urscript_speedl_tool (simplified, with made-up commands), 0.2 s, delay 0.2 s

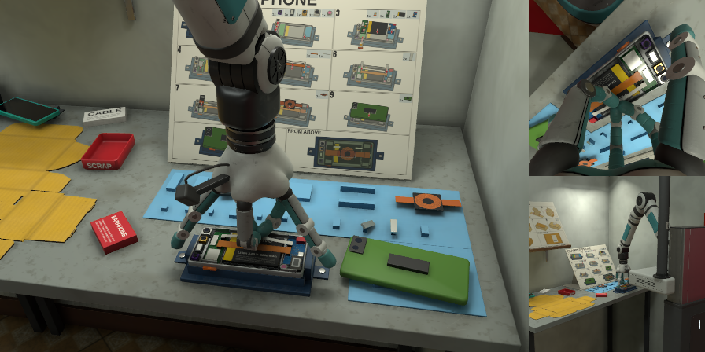R -29 452 503, -1 100 -5, 22 5 98, 2, tips 0 -8 132, 102 -33 138, 6 6 133, -7 7 133, -103 -33 138. Base. Camera 485, -2 57 82, 100 4 0

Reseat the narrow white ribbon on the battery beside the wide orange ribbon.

speedl(in_tool([0.000, 0.001, 0.010, 0.01, 0.00, -0.04]), a=5)
rq_move(255)
set_thumb([0.000, 0.000, 0.000])
set_index([0.000, 0.000, 0.000])
set_middle([0.000, 0.000, 0.000])
set_ring([0.000, 0.000, 0.000])
set_little([0.000, 0.000, 0.000])
set_base([0.000, 0.000, 0.00])
